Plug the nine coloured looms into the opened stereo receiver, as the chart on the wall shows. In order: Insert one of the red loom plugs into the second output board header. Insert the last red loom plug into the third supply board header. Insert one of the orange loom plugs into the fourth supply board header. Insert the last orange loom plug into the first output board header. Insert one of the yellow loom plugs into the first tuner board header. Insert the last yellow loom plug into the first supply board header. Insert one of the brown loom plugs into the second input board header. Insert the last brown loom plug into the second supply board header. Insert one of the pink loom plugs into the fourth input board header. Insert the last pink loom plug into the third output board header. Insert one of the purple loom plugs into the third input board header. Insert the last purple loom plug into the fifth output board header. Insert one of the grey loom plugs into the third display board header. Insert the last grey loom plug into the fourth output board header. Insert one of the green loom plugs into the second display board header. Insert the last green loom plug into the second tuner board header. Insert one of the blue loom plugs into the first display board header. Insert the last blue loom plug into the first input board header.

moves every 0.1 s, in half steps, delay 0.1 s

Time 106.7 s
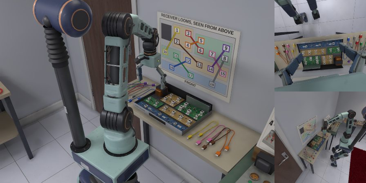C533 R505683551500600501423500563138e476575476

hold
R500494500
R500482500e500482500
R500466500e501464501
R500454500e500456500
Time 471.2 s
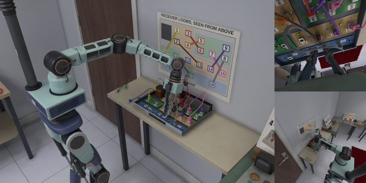C533 R528731556477595478566499425024e464642596

R502504501491500513500
R503508500485500517500
R502508501484502518500
R502508501485502517500
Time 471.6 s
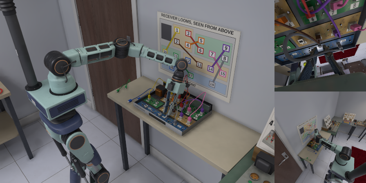C533 R528732556468590470566499425024e467646591

R501506498491500513500
R498510499494500508500
R498514499
hold
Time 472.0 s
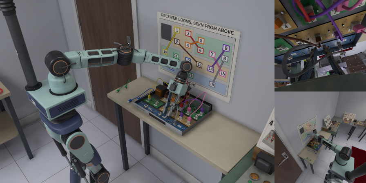C533 R528734556460584464565498424024e471653581

hold
R502500501500500500476
hold
hold
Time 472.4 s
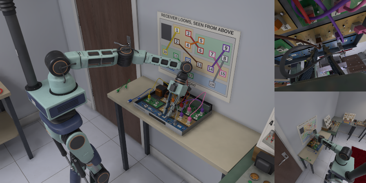C533 R528735556460584464565498424017e471654580

hold
hold
hold
hold
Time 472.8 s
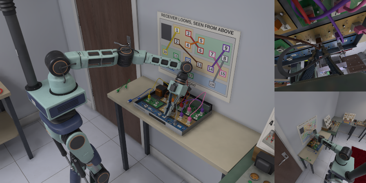C533 R528735556460584464565498424011e471654580

hold
R500472500
R500442500
R500426500
R502426501500504497500
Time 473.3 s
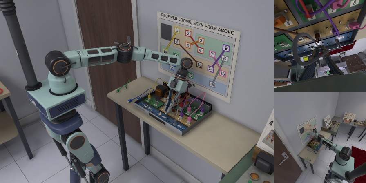C533 R528727556461585464565498424011e471650582

R509430501499512492500
R514444501497518483500
R520466500496524478500
R522486501498526476500
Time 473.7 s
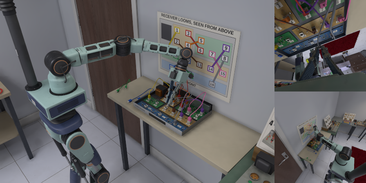C533 R531713556465588467557492418011e469641586

R524496500499526474500
R524496500499526474500
R523494502499526474500
R522494501497526473500
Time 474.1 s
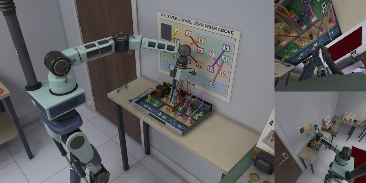C533 R536712556476593473537483409011e467637589

R522494501497526473500
R523494502499526474500
R524494500499526474500
R522494501498524476500
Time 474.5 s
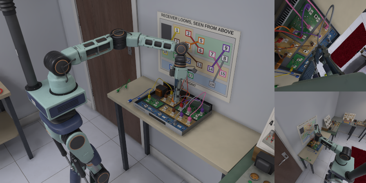C533 R541711556489596475513477404011e464634594

R522494501496526475500
R523494502497526473500
R523494499499526474500
R522494501499524474500e482512524
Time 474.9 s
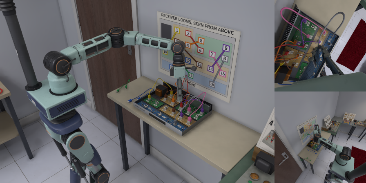C533 R546709557503597475490475404011e461633599

R522494501498524476500e485512521
R523494502497526473500e484512523
R523494499499526474500
R523494499499526474500
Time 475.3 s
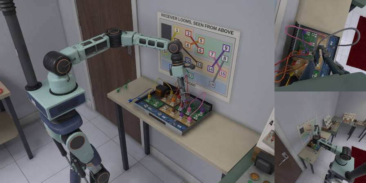C533 R551708557516595472467478408011e457635603

R522494501498526476500
R522494501497526473500
R523494499497526473500
R522494501499526474500
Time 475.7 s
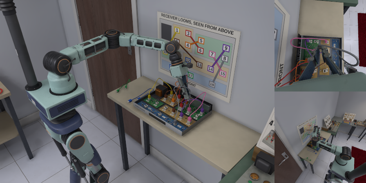C533 R555707557528590466446486417011e454639607

R522496501499526474500
R522504501498524476500
R517532500499520482500
R513560499499514484500
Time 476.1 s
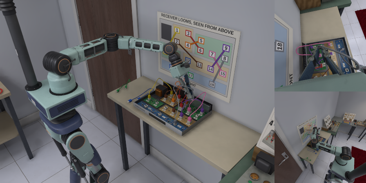C533 R560707557536584459429496429011e451644610

R506574499499508492500
R503572500500502497500
R512556494
R523536489
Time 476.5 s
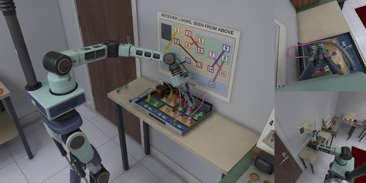C533 R562723557538582457426500433011e451654609

R525520489
R524510488
R516504492
hold
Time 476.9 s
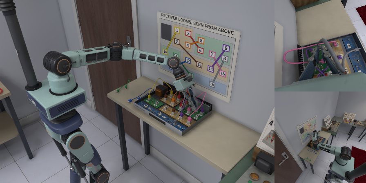C533 R567726554538582457426500433011e455657604

hold
hold
hold
R500506500
R500512500
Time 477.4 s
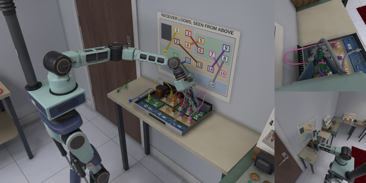C533 R567727554539582457426500433011e456657603

R500516500
R502516501
R502512501
R503510500
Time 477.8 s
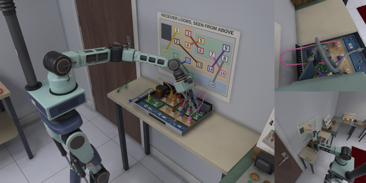C533 R567730554538582457426500433011e456659602

R503510500
R501510498
R500512500
R499514502
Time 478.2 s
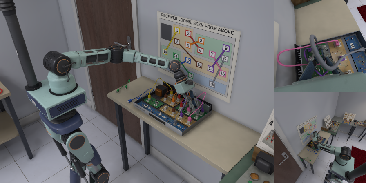C533 R568731554538582457426500433011e457660601

hold
hold
hold
R499514502
R499518502
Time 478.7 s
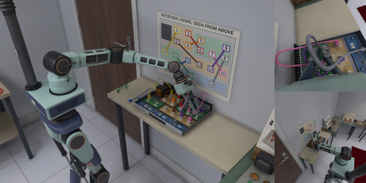C533 R568732554539581457426500433011e456661601

R499522502
R499524502
R499524502
hold
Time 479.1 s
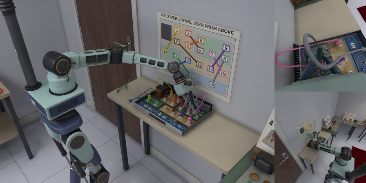C533 R568734554540581456426500433011e456662601

hold
hold
R499518502
R499520502
hold
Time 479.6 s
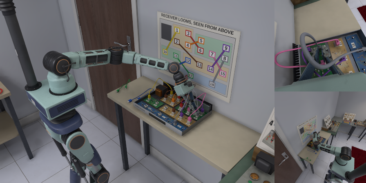C533 R568734554539581457426500433011e456662601

hold
hold
hold
hold
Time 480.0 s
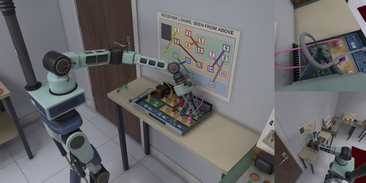C533 R568734554540581456426500433011e456662601

R499510502
R499502502502500504510e501500498
R499500502503500502507e501504498
Re500498500
R500496500500500500500
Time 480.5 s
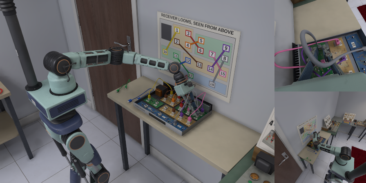C533 R568734554539582457426500433021e456662601

R499496502
R492478511
R481454523
R472430532
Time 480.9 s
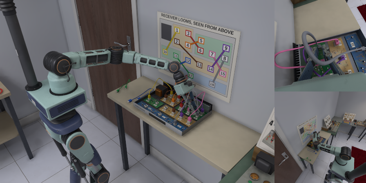C533 R567732555538582458426500433018e456661602

R470418535
R472408532
R476404527
R482398521
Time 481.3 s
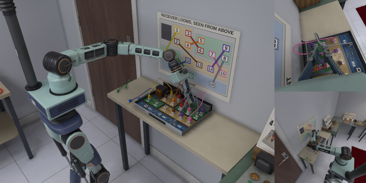C533 R561715562539582458426501433018e449652611

R487400515e492454511
R490416510e493466507
R493434510
R494460508
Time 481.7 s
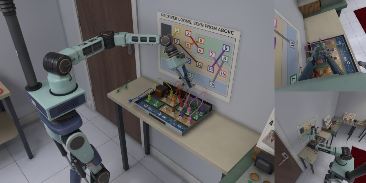C533 R557694566539582458426501433018e445641615

R498482503
R500494500
R500498500
hold
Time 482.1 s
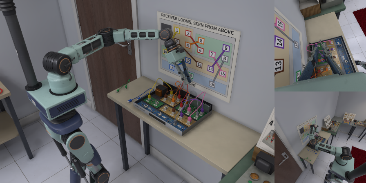C533 R556689567539582458426500433018e445638615

hold
R493498493507500507505
R487498483515500513500
R483496475520500517500
R480498476522500521500
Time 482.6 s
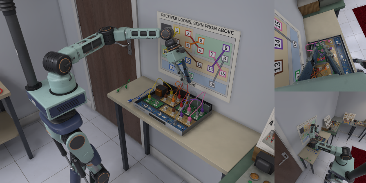C533 R555688566536585460426500433023e447635613

R480496476524500522500
R482496477523500519500
R486496482517500515500
R490496490510500510500
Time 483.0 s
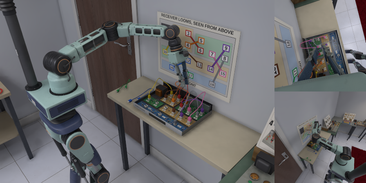C533 R551687560521595477426500433023e454625605

R496498495506500505500
hold
hold
hold
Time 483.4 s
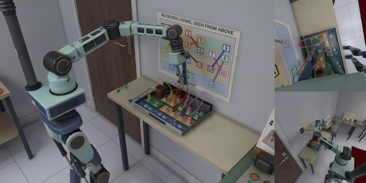C533 R550687558516597482426500433023e457623601

R477492508499490504500
R451486516497480510500
R432478522496472512500
R424476524495468514500e451478541
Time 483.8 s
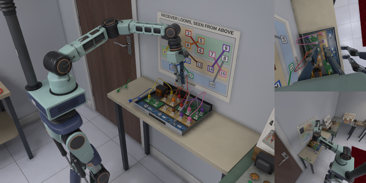C533 R546686559515597483429499429023e454620604

R420474526494466515500
R420474526495466516500
R420474526495464516500
R418474525495464516500
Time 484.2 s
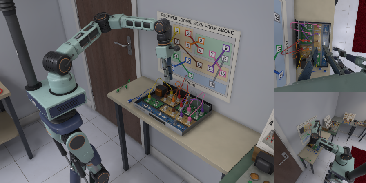C533 R528680565510598483452489413023e442614613

R420476526495466516500
R421476527495466516500e441480524
R424480529494466518500
R429486533493466517500
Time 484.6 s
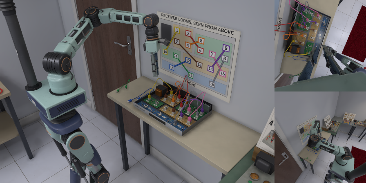C533 R510675571504598482479483404023e428608619

R433494535495466516500
R435498539495464516500
R439504543495464516500
R444510546495466516500e448500514
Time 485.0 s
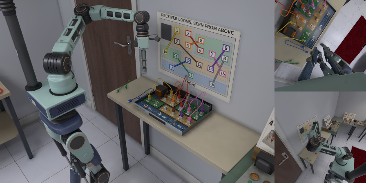C533 R497673577499598479503479402023e414604623

R449516550495466516500e452506515
R452520552495466516500
R454526556497466515500
R459532559497466515500
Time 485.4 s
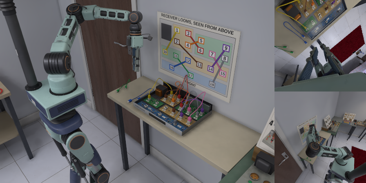C533 R483676589494596473535477409023e403604626

R463540562497466515500
R466546567497466515500e472522512
R471550570497466515500e479528512
R474554573497466515500e485530511
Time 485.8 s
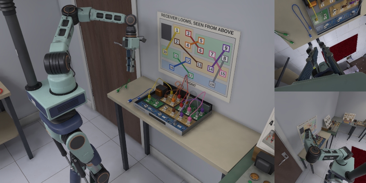C533 R476683600491595469556479420023e395607628

R476560577497464515500
R478564578497464515500
R480568579497466515500
R482566576498468513500
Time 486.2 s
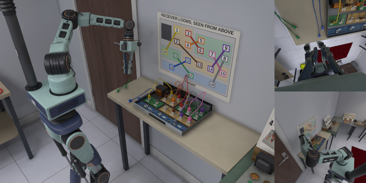C533 R470697619490592462580485442023e393615630

R482564576499466514500
R481564578499466514500
R482564576499466514500
R484558570498470513500e520552507
